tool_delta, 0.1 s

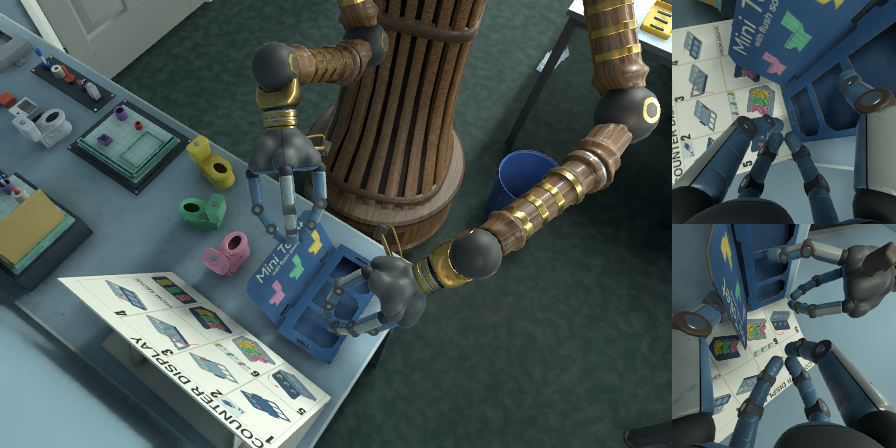R -59 797 406, 10 57 -81, 7 -82 -57, 105, tips 0 -110 179, 15 0 179, 0 15 179, -15 0 179. L 21 911 290, -79 58 -20, 14 49 86, 101, tips 0 106 180, 15 0 179, 0 -15 179, -14 0 179. Camera 1007, 2 88 47, 100 -2 0

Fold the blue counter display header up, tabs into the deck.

R518517507500500500499t500501500i500500500m500500500r500500500 L496502505503499503504t500504499i501500500m500500500r500500500
